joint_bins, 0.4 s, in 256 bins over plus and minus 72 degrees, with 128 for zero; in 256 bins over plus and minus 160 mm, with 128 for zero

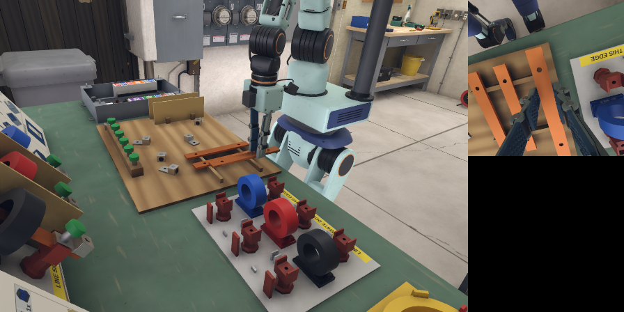R joints -25 15 -1 138 1 27 26, 316 126 89, 0 0 -100, 6 100 0, 25. Torso joints 412. Base. Camera 816 727 491, -50 -72 -48, -83 55 5

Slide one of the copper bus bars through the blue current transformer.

108 120 136 121 127 144 156 2 128 128 128 128
